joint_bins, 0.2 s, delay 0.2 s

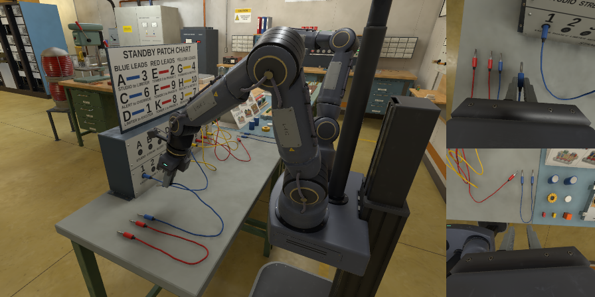R joints -19 -3 -35 82 -21 94 -27, 340 -421 311, 0 0 -100, 14 -99 0, 25. L joints 8 13 5 114 -36 36 23, 465 276 111, 34 3 -94, 7 -100 -1, 12. Torso joints 524. Base. Camera 19 797 544, 39 -81 -43, -90 -44 1

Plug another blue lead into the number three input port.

128 128 128 128 128 128 128 59 114 126 135 127 131 144 139 0 128 128 128 128
